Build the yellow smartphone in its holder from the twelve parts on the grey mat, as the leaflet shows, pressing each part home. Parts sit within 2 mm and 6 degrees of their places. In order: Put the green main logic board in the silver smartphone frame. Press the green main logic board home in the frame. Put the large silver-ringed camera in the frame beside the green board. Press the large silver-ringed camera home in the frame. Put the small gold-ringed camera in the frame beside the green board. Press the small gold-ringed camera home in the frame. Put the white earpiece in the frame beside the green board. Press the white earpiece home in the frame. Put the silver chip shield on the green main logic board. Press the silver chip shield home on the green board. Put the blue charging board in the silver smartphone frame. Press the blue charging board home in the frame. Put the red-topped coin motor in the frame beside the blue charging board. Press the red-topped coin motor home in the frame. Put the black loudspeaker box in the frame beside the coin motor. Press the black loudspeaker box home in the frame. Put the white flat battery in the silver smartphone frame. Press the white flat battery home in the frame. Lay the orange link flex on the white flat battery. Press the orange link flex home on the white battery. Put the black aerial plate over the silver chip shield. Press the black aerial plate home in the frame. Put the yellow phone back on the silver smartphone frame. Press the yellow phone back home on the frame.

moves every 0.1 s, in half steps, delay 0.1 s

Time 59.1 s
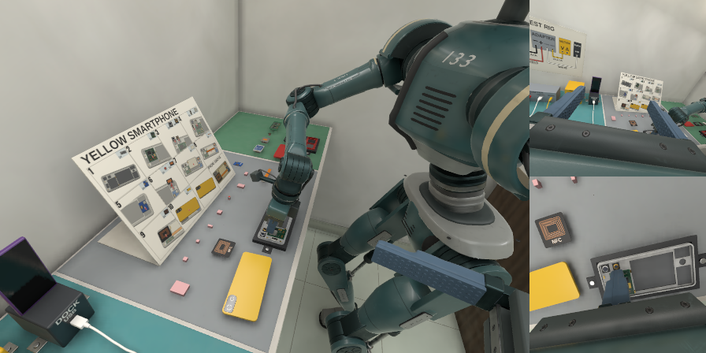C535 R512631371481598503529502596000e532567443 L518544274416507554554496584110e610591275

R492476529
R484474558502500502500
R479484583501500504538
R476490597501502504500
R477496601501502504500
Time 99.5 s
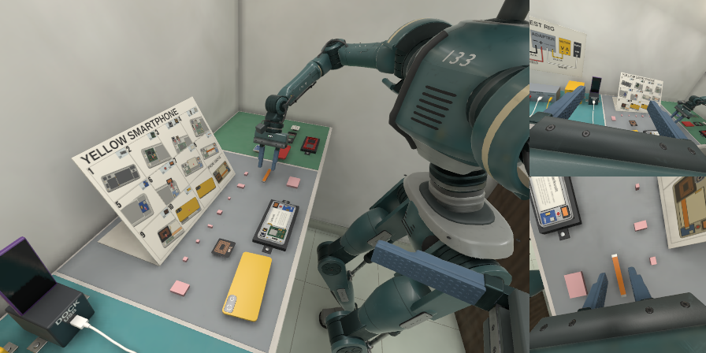C535 R508625438490594468404500529035e564540501 L518544274416507554554496584110e610591275

R502528500502498498500e487504493
R500528500
R502526500
R500518500
R500510500
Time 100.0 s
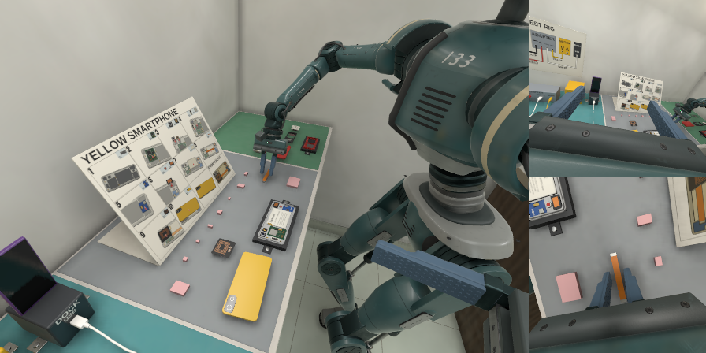C535 R508632438491595469404500528022e562542499 L518544274416507554554496584110e610591275

R500504500
R500502500
hold
R500500500500500500487
hold
hold
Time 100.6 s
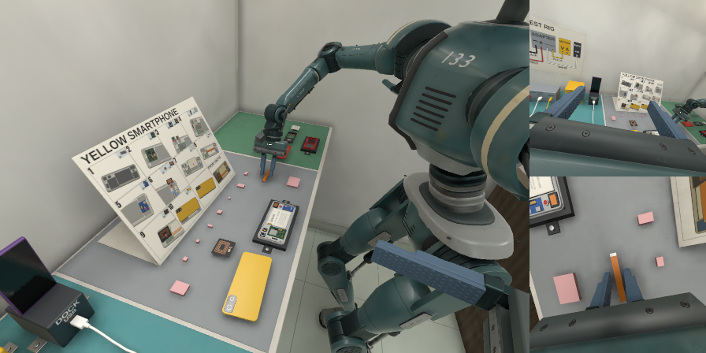C535 R508633438491595469404500528014e561542499 L518544274416507554554496584110e610591275

hold
R500500500500500500497
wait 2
R502484492
R504468478
R513468448
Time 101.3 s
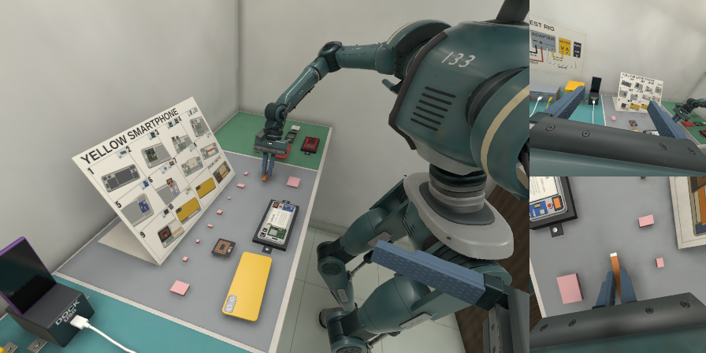C535 R509629436491595469404500528010e561541499 L518544274416507554554496584110e610591275

R519476416
R520486400
R521494398e449514461
R523500399e446516454
R523500399e445520448
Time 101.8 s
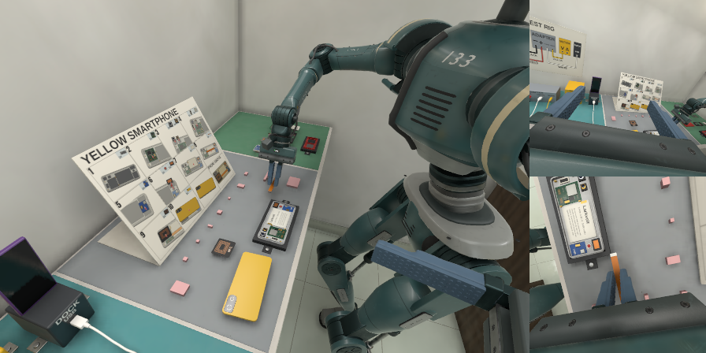C535 R515626410491595469404500528010e550544490 L518544274416507554554496584110e610591275

R523502397e447524442
R522504400
R520506412500500502500
R517510426
R512514453
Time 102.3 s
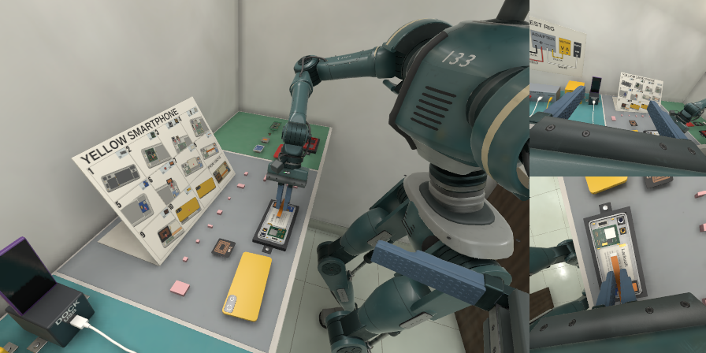C535 R521627385491594468404500528010e537552473 L518544274416507554554496584110e610591275

R505516475498500500500
R502510490
hold
R500500500
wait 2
R500504502
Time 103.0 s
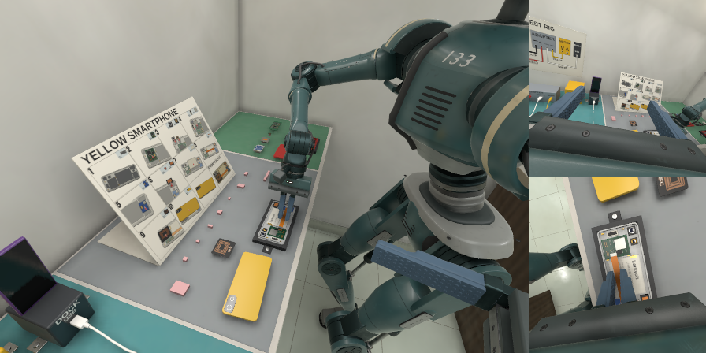C535 R522629381491594468404500528010e536554470 L518544274416507554554496584110e610591275

R500506502
R500506500498502500500
R500506500
hold
R500502500500500500505
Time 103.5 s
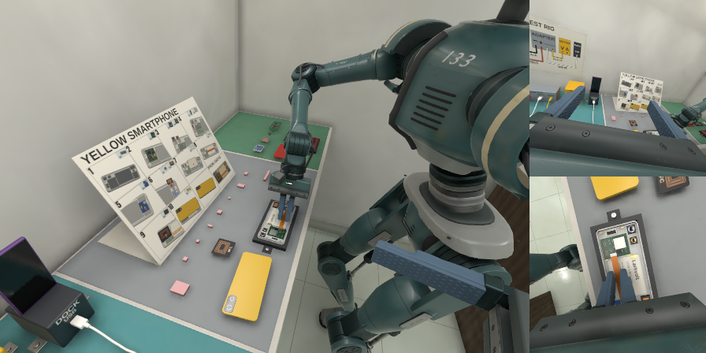C535 R522631381491594467404501529010e537555471 L518544274416507554554496584110e610591275

hold
hold
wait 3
R500494502
R500490500
R498494498502500500500
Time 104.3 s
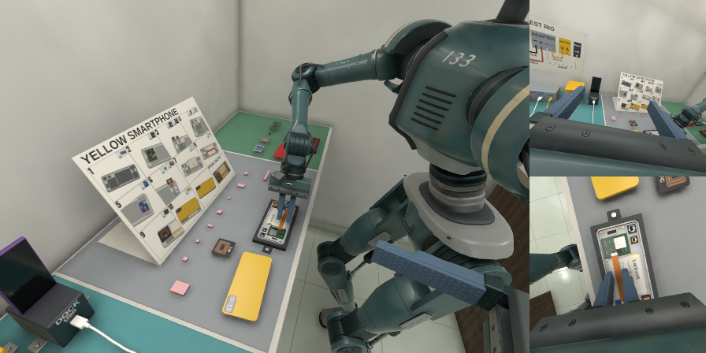C535 R522630382491594467404501529015e537555471 L518544274416507554554496584110e610591275

R499500496
R499502496
hold
hold
R500500500500500500485
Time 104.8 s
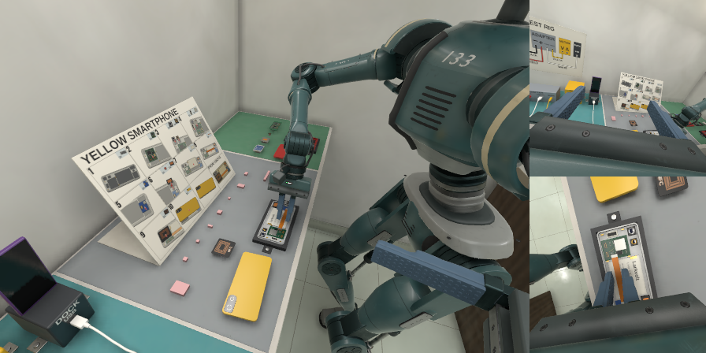C535 R521630381491594468404500529015e536555470 L518544274416507554554496584110e610591275

hold
hold
hold
R500502500
R502508502
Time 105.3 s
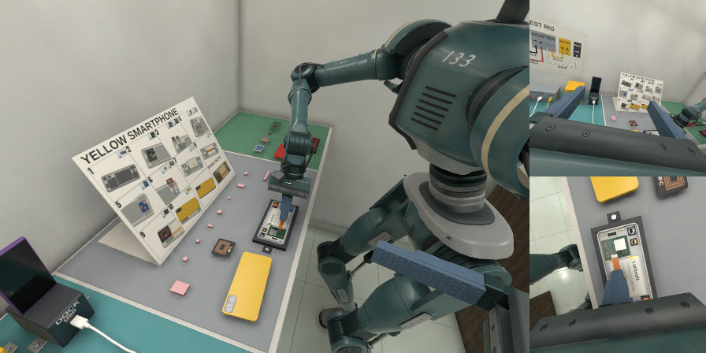C535 R521630381491594468404500529000e536555470 L518544274416507554554496584110e610591275

R503514505
R503518505
R503524507
R503524507
R503522507502500498500
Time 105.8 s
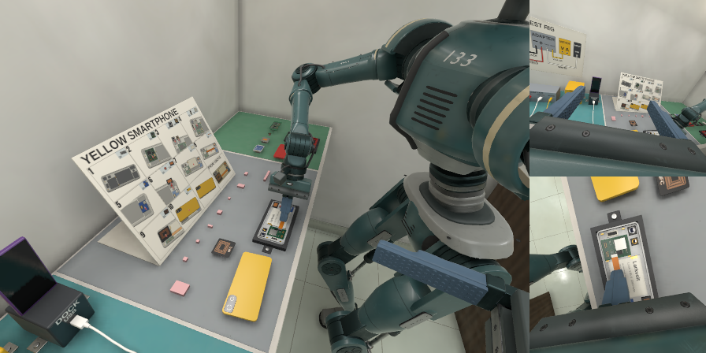C535 R521631381490594466404500529000e537556471 L519544274416507554554496584110e610591275

R501514504
R502504502
R500502502
hold
hold
hold
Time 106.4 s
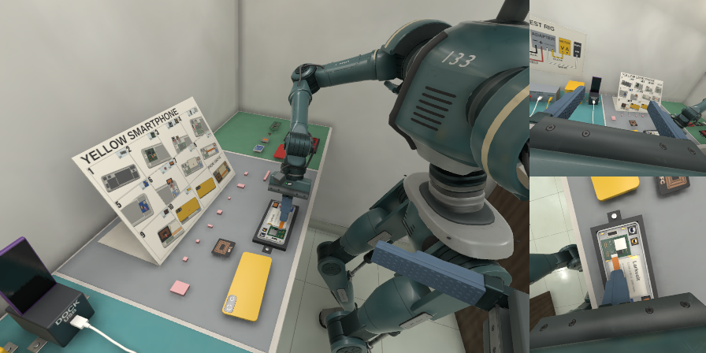C535 R521630381491594467404500528000e537556470 L519544274416507554554496584110e610591275

R491488496e491486494
R478474487
R455472470
R434478456498498500540
R421484447498498502540
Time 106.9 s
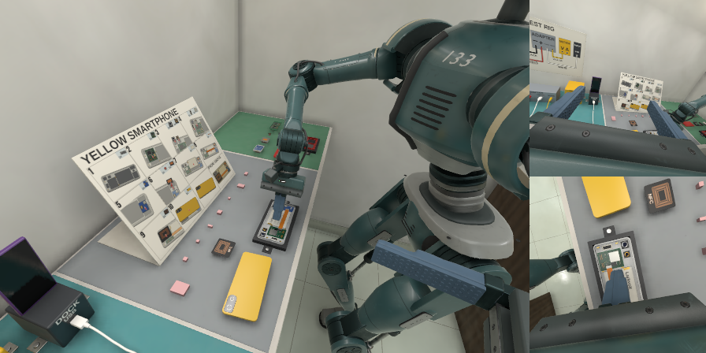C535 R512626375491594467404501528003e532552464 L518544274416507554554496584110e610591275

R418490444498498502540
R418496444498498502540
R419500447496498501538
R425504450
R432508455498498502500
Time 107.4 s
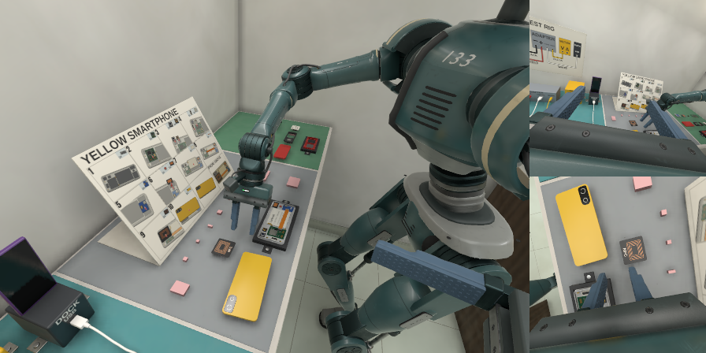C535 R490625360491593465403501526048e526553445 L518544274416507554554496584110e610591275

R448506465
R468504479
R484502491
hold
R500502500
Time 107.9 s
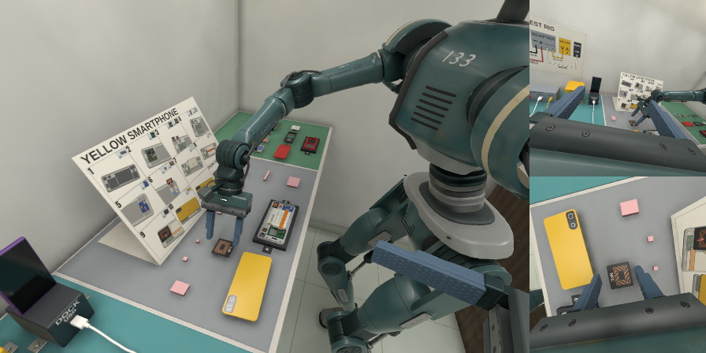C535 R482626355491593464403500525059e526554436 L518544274416507554554496584110e610591275

hold
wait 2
R500514500
R500528500
R500530500
R500524500
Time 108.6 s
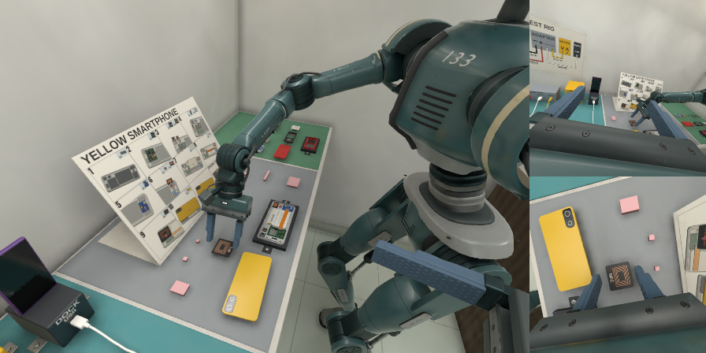C535 R482630355491593464403500526059e526557434 L518544274416507554554496584110e610591275

R500518500
R500512500
hold
R500502500
R500500500500502500486
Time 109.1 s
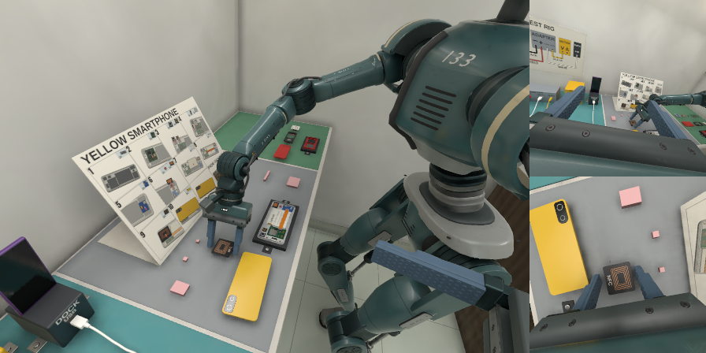C535 R482633354491593464403500526059e527558433 L518544274416507554554496584110e610591275

R500500500
hold
hold
hold
hold
R504484501
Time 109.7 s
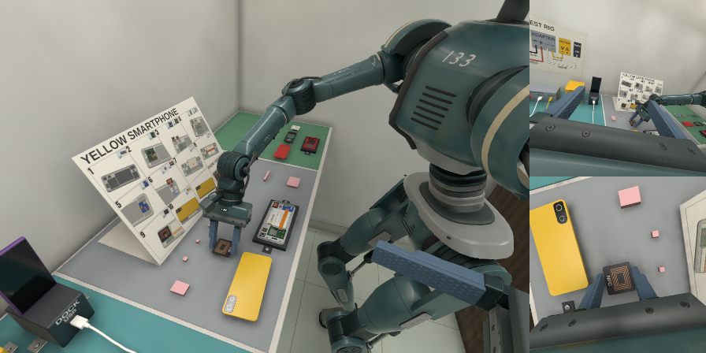C535 R482633354491593464404500526047e527558434 L518544274416507554554496584110e610591275

R511470504
R534468513
R561474523
R576482530500502500500
R581492531e508488563
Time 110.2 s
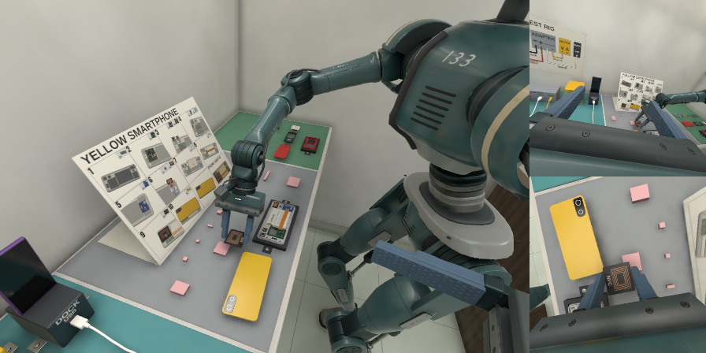C535 R494626359490593464404500527047e527554446 L518544274416507554554496584110e610591275

R583500531498502500500e511492557
R581504531
R568506526
R555510519
R533512511
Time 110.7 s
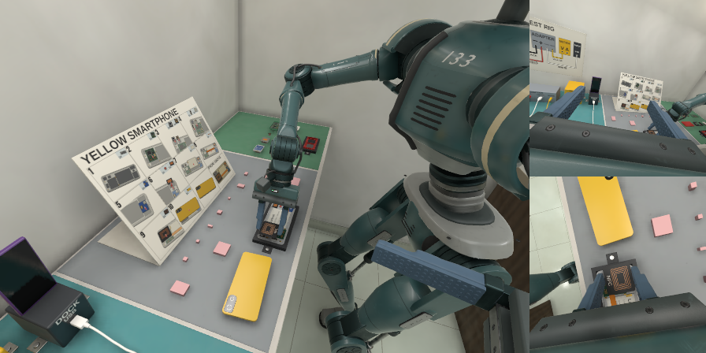C535 R514627367489592463404500528047e530554459 L518544274416507554554496584110e610591275

R515514505
R506510501
hold
R500500500
R500500500500502500500
hold
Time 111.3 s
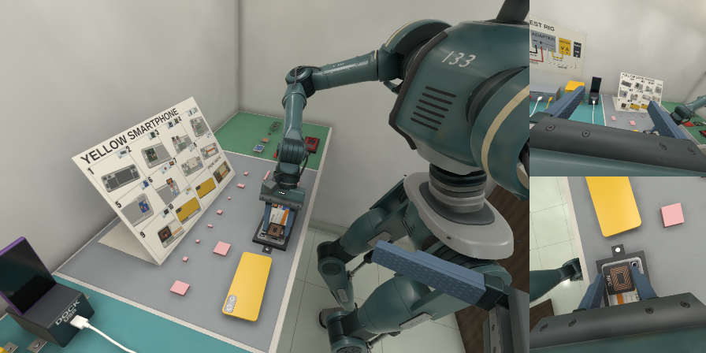C535 R516629368490592463404500528047e531555459 L518544274416507554554496584110e610591275

hold
R500502500502500498500
R500506500
R500506498502498498500
R500504500
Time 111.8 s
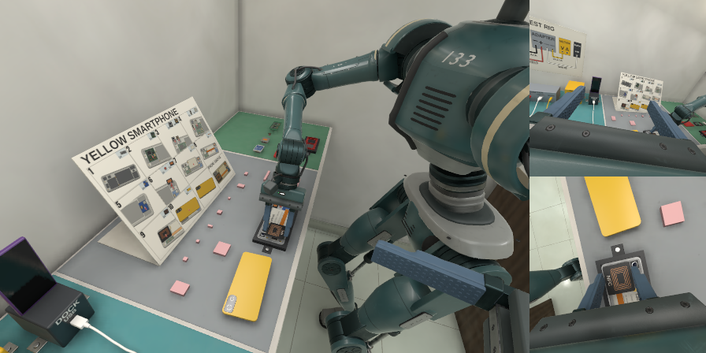C535 R516629368490593464404501529047e531556458 L518544274416507554554496584110e610591275

R500502500
R500502502500502500505
R500502500
hold
hold
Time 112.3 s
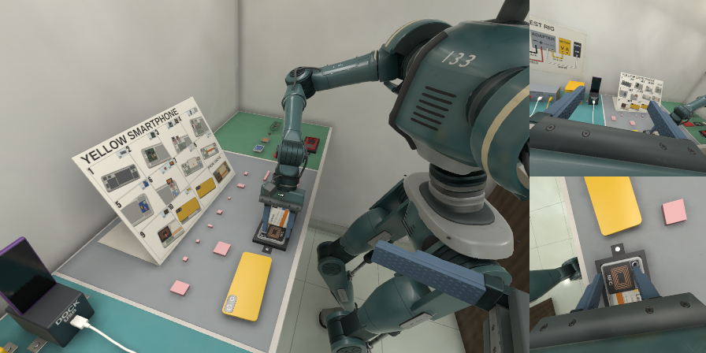C535 R516630367490593465404501529052e531556458 L518544274416507554554496584110e610591275

hold
R500496500
R500492500
R498494498500500502500
R497500495
hold
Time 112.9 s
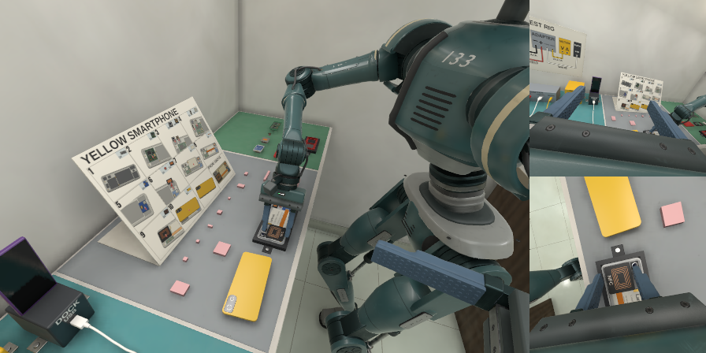C535 R515629367490593465404500529052e531556458 L518544274416507554554496584110e610591275

R500502498498500500500
R500500500498500500468
hold
R500500500
hold
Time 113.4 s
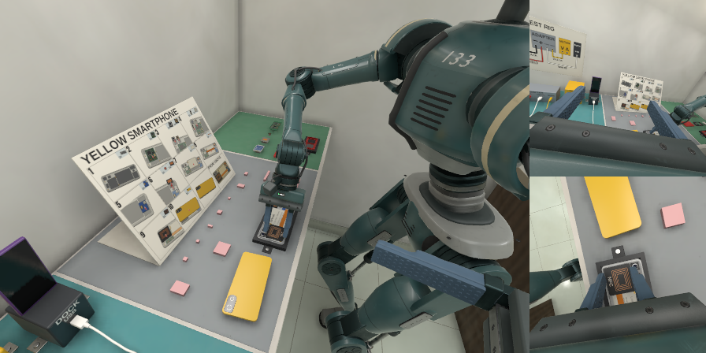C535 R515629367490593464404501529034e531556458 L518544274416507554554496584110e610591275

hold
hold
hold
R502508502
R502514502
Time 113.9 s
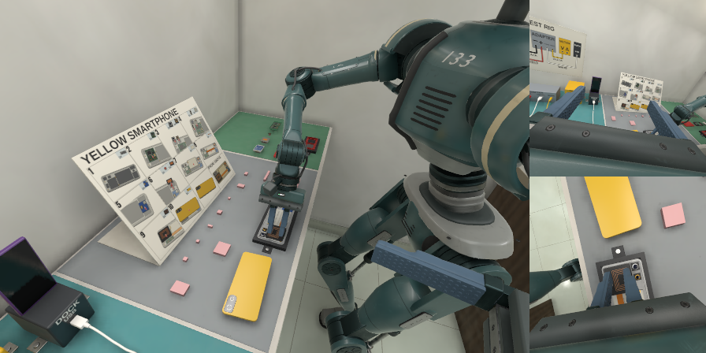C535 R516630367490593464404501529020e531556458 L518544274416507554554496584110e610591275

R501518504
R503524507
R504530509
R506536509
R504536509
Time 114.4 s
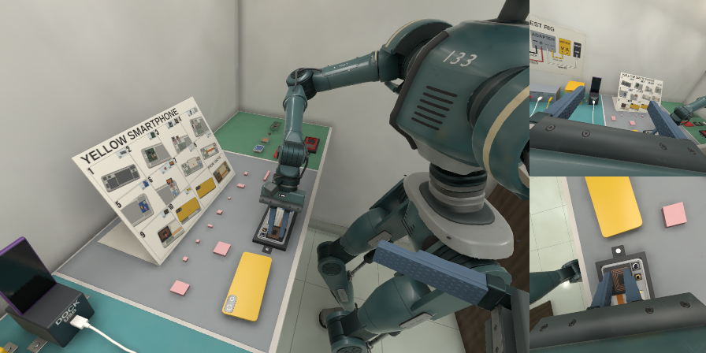C535 R516630367489592462404500529020e532557459 L519544274416507554554496584110e610591275

R504534509
R503520507
R502504502
R500502502
hold
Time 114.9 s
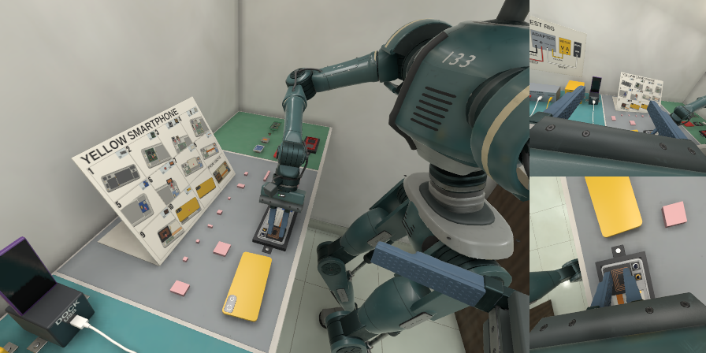C535 R516630367490592463404501529020e531557459 L518544274416507554554495584110e610591275

hold
hold
R496488489
R487474473
R475470444500496500500e476482448
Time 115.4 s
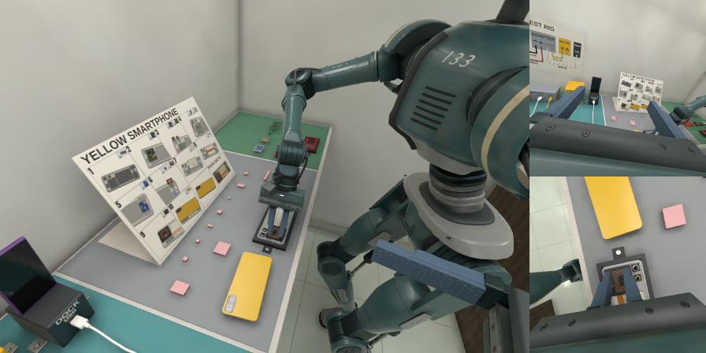C535 R514628364490593464404501529020e530556456 L518544274416507554554496584110e610591275

R465476419500492500540
R460486406502492500540
R460494404500494500540
R462498408500494500540
R465502419500494502540
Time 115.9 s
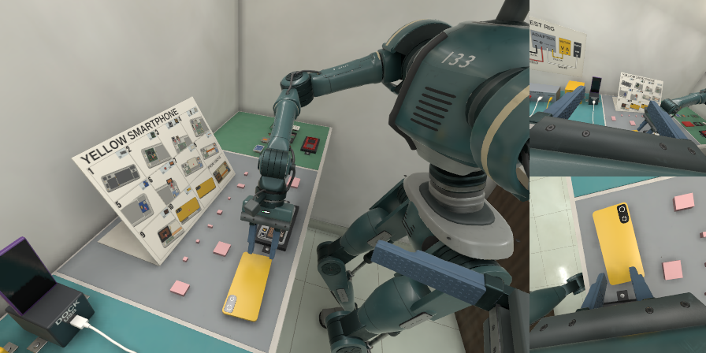C535 R504624340493593464403501522050e526555431 L518544274416507554554496584110e610591275

R474504439500496502536
R482504460
R492504480
hold
hold
